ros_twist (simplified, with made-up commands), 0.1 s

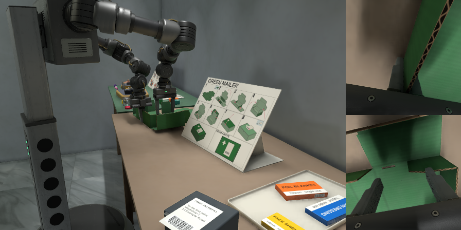R 456 -152 863, -1 0 -100, -99 14 1, 73. L 392 -20 796, -2 -17 -98, 99 -15 1, 3. Base. Camera -248 -1273 1200, 54 80 -26, 83 -56 -2

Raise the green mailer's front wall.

right_twist: {linear: {x: 0.000, y: 0.000, z: 0.000}, angular: {x: 0.00, y: 0.00, z: 0.00}}
right_gripper: {position: 0.074}
left_twist: {linear: {x: 0.000, y: 0.000, z: 0.000}, angular: {x: 0.00, y: 0.00, z: 0.00}}
left_gripper: {position: 0.004}
cmd_vel: {linear: {x: 0.000, y: 0.000}, angular: {z: 0.00}}
